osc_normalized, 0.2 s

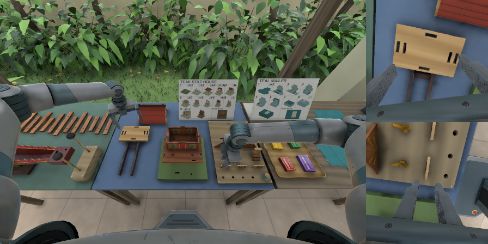R 424 -218 872, 0 0 -100, -100 0 0, 32. L 660 330 902, 0 0 -100, 34 -94 0, 128. Base. Head 0 50. Camera 133 0 1550, 64 0 -77, 0 -100 0

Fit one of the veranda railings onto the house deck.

[0.006, -0.077, -0.130, 0.000, 0.000, 0.000, 0.49, 0.000, -0.003, 0.001, 0.000, 0.000, 0.000, -1.00, 0.000, 0.000, 0.000, 0.000, 0.000]
